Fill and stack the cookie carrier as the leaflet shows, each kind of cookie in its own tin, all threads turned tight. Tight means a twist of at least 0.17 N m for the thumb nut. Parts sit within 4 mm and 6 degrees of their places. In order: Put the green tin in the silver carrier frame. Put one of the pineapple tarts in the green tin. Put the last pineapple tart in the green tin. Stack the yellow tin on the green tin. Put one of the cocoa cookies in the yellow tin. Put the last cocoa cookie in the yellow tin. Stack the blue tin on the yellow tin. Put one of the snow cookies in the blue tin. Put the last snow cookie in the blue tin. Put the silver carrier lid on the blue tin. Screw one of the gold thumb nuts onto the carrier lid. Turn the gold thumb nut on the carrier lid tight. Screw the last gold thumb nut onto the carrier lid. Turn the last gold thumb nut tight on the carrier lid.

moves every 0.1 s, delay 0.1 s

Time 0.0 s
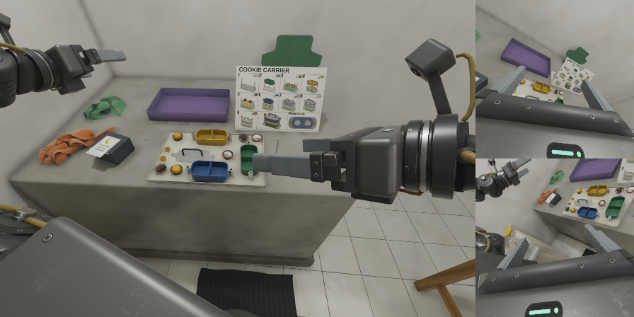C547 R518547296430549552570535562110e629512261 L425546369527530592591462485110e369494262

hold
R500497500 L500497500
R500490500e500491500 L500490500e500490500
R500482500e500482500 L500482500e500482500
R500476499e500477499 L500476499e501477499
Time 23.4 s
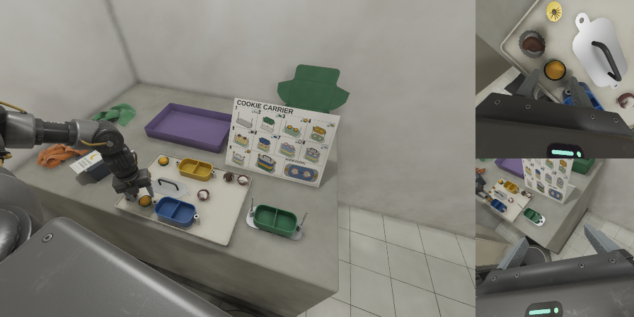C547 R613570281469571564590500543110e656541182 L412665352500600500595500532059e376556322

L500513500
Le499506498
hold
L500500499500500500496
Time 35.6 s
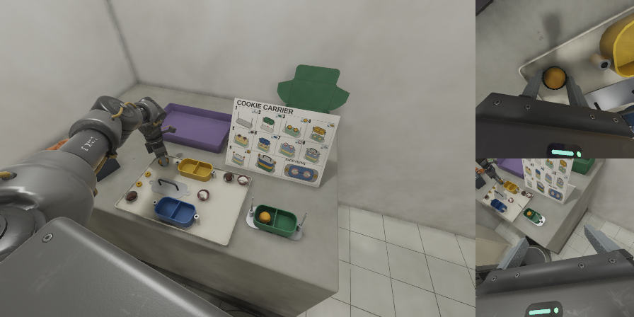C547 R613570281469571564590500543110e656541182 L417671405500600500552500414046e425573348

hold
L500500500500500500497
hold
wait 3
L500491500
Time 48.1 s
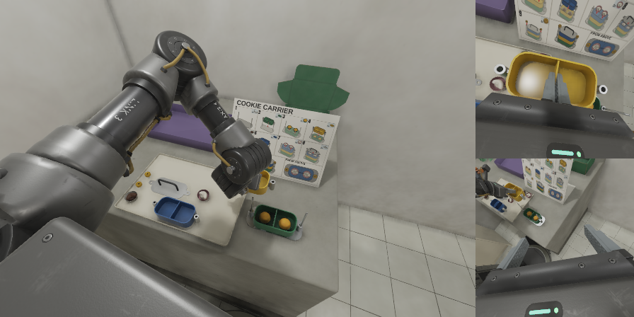C547 R613570281469571564590500543110e656541182 L513632352521576561595499468003e476538347

L540485469e557476460
L540487469e546483462
L538491471e540490463
L526506480e529504475
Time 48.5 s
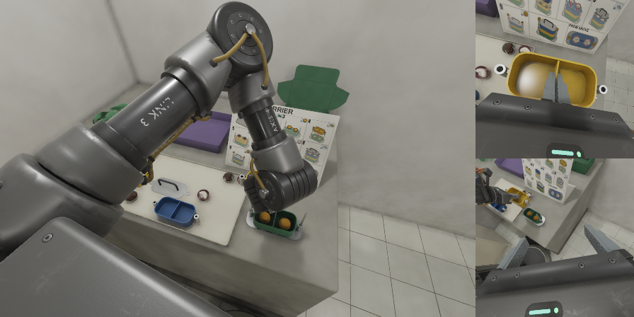C547 R613570281469571564590500543110e656541182 L529627339520576562595500469003e502526331

L512519491500500499500e516519491
L503517499
hold
hold
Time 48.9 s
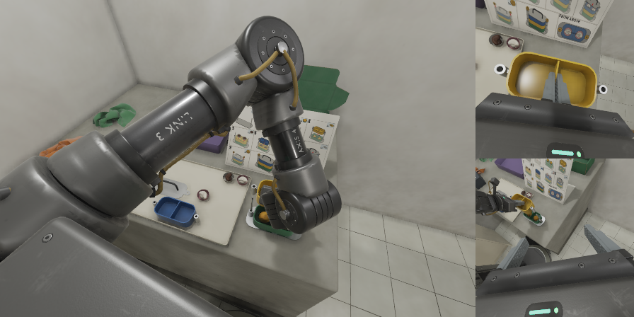C547 R613570281469571564590500543110e655541183 L537631334521576562595500469003e511530325

L499499499
hold
L500501499
L500505500
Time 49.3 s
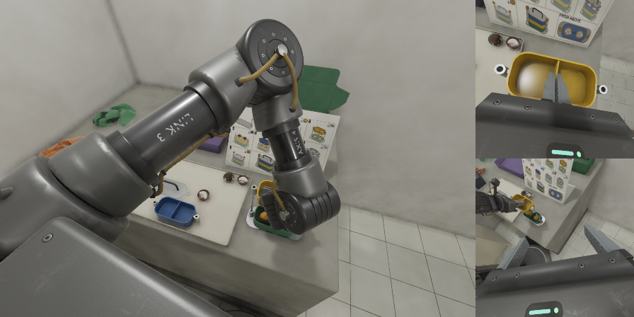C547 R613570281469571564590500543110e656541183 L537631334521576562595499469003e511530325

L499507501
L499507500
L500506499
L500506499
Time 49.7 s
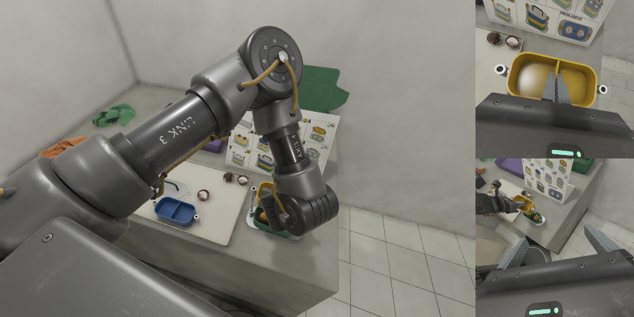C547 R613570281469571564590500543110e656541182 L537634334521576562595499469003e511532325

L500505500
L500505500
L500507500
L499509500
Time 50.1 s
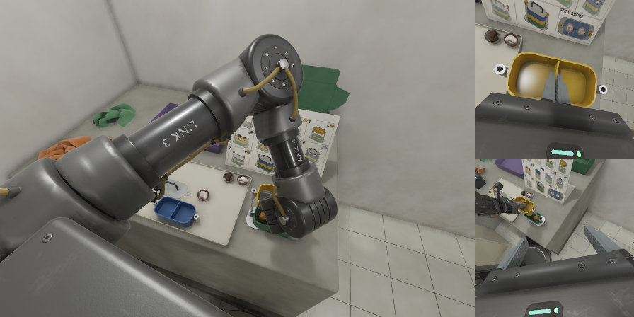C547 R613570281469571564590500543110e656541182 L537636334521576562595499469003e512535325

L499508500
hold
L500501499
hold
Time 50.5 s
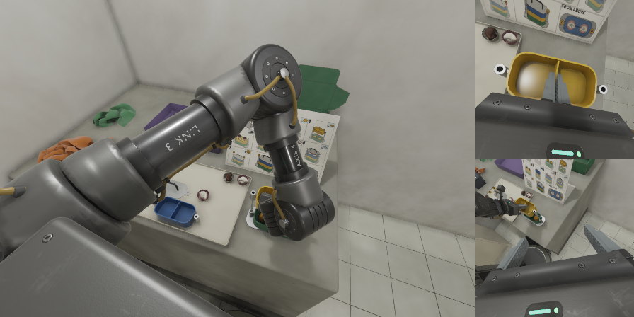C547 R613570281469571564590500543110e656541182 L537639334521576562595499469003e512538325

hold
L500501500501500501500
L500503501
L500505500
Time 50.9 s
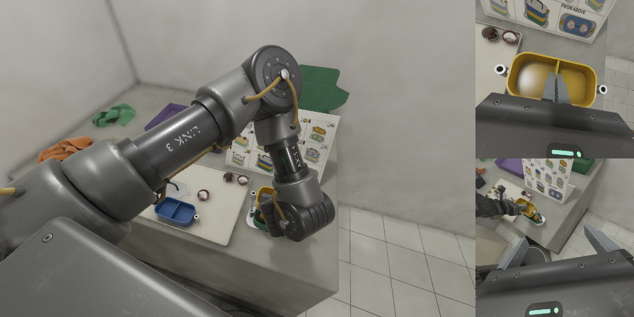C547 R613570281469571564590500543110e656541182 L537640333520576562595500469003e513538325

L499505500
L499503500
L499501500
hold
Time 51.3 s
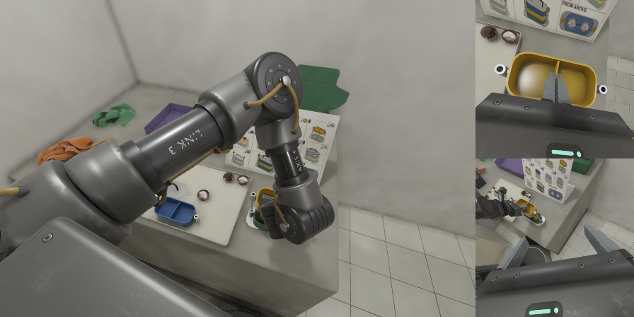C547 R613570281469571564590500543110e656541182 L537642334520576562595500469003e513540325

hold
L500507500
L500514500
L500521500e499525504
